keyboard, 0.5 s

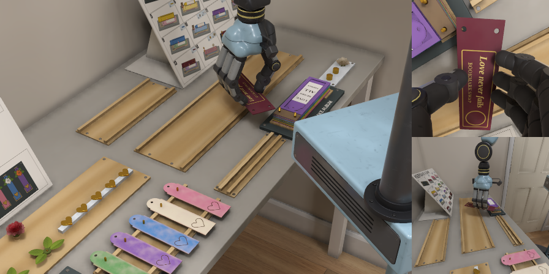R 93 771 1228, 0 100 0, -91 0 -41, 33, tips 0 -29 176, 30 27 178, 0 27 178, -30 27 178. Camera 853, 0 60 80, 100 1 0

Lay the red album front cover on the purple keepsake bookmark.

> d91 f1 w10 e43 x15
